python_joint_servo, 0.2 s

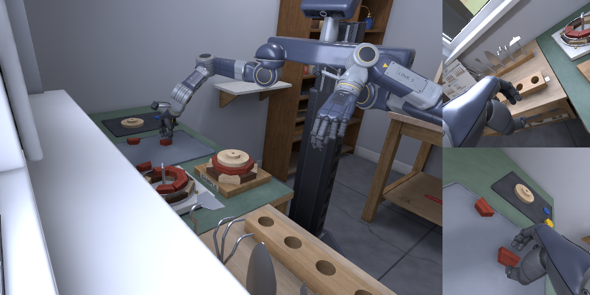R joints 73 89 -103 95 58 -99 126, 404 -487 46, 0 0 -100, -22 -98 0, 38, tips 15 20 124, 24 74 126, 6 73 126, -10 41 66, -21 39 60. L joints 59 94 -58 123 77 -97 61, 412 191 235, 0 0 -100, -100 0 0, 30, tips 15 -24 124, 24 -69 125, 7 -70 125, -10 -40 66, -22 -39 59. Torso joints 479. Base. Camera 1125 443 533, -69 -59 -42, -66 75 4
right.servo_j([1.277, 1.561, -1.801, 1.662, 1.015, -1.719, 2.201])
right.gripper.move(0.038)
right.move_thumb(0.015, 0.020, 0.124)
right.move_index(0.024, 0.074, 0.126)
right.move_middle(0.006, 0.073, 0.126)
right.move_ring(-0.010, 0.041, 0.066)
right.move_little(-0.021, 0.039, 0.060)
left.servo_j([1.027, 1.641, -1.019, 2.154, 1.350, -1.701, 1.057])
left.gripper.move(0.030)
left.move_thumb(0.015, -0.024, 0.124)
left.move_index(0.024, -0.069, 0.125)
left.move_middle(0.007, -0.070, 0.125)
left.move_ring(-0.010, -0.040, 0.066)
left.move_little(-0.022, -0.039, 0.059)
torso.move(0.479)
base.move(0.000, 0.000, 0.000)

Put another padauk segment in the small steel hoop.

right.servo_j([1.269, 1.533, -1.824, 1.652, 0.988, -1.708, 2.214])
right.move_middle(0.006, 0.073, 0.125)
right.move_little(-0.021, 0.039, 0.059)
left.move_thumb(0.015, -0.025, 0.124)
left.move_index(0.024, -0.070, 0.125)
left.move_little(-0.021, -0.039, 0.059)
